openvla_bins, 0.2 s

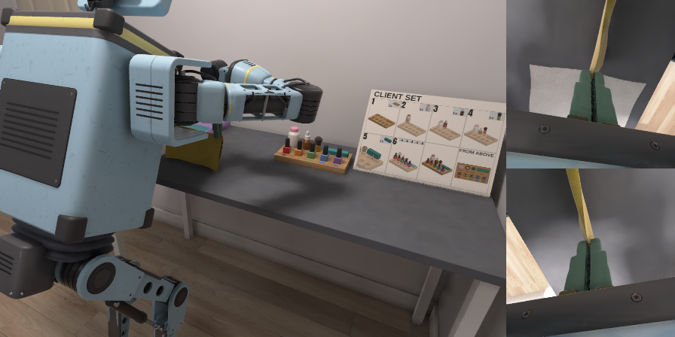R -122 -118 1067, -1 89 45, 48 -39 78, 2. L -308 -169 1159, 0 89 45, -49 40 -78, 2. Base. Camera 1314, 1 -89 -45

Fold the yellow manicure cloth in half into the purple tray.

128 110 119 128 128 128 0 128 111 119 128 128 128 0 128 128 128
